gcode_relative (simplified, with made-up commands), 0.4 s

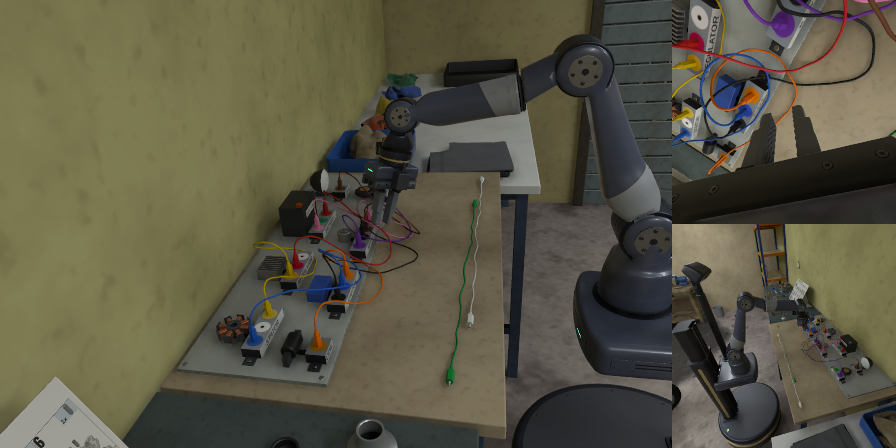R 592 56 135, 23 22 -95, -65 -69 -32, 21. Base. Camera 372 1089 684, 26 -85 -46, -96 -24 -11

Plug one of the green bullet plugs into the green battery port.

G91 G1 X-48.7 Y72.1 Z-1.4 A9.6 B9.3 C-8.2 S21.2
